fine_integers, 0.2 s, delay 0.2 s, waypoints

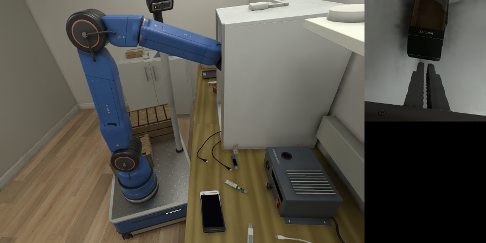R 522 604 887, 63 62 -47, -69 72 4, 6. Camera 1020 136 1259, -81 11 -58, 21 97 -12
52169,60437,88672,-7550,19616,5068,600

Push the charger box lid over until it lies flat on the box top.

53068,61685,88559,-7346,19556,4979,3
